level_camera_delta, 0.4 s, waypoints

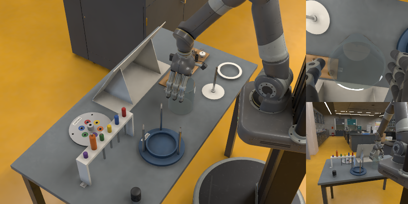R 135 1285 1326, 0 100 0, -44 0 -90, 143, tips 0 -85 176, 30 82 178, 0 82 178, -30 82 178. Base. Camera 1431, 0 73 69, 100 0 0

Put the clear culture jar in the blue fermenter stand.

R500500500500500500485t500507500i500491500m500491500r500491500 B500500500
